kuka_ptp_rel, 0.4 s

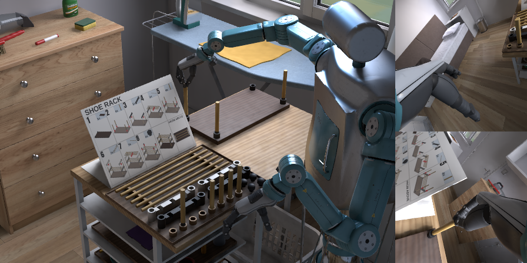R joints 50 86 -60 73 86 -35 5, 460 -654 195, 6 -6 -100, 96 -27 8, 0, tips 14 43 124, 24 50 126, 6 51 124. L joints 22 28 3 128 28 -106 15, 443 312 234, 0 0 -100, -100 0 0, 96, tips 15 12 123, 21 -106 124, 4 -106 125. Torso joints 389. Base. Camera 811 1601 1362, -15 -84 -52, -98 17 0

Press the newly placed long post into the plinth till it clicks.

R: PTP_REL {A1 1.53, A2 4.81, A3 1.86, A4 7.98, A5 -3.22, A6 -4.15, A7 5.89}
R: GRIP(6.9)
R: SET_thumb({thumb_x -0.6, thumb_y -19.1, thumb_z 3.1})
R: SET_index({index_x 3.5, index_y 16.6, index_z 2.6})
R: SET_middle({middle_x 0.3, middle_y 14.5, middle_z 2.3})
L: PTP_REL {A1 -0.41, A2 0.13, A3 0.53, A4 0.21, A5 0.32, A6 0.13, A7 -0.15}
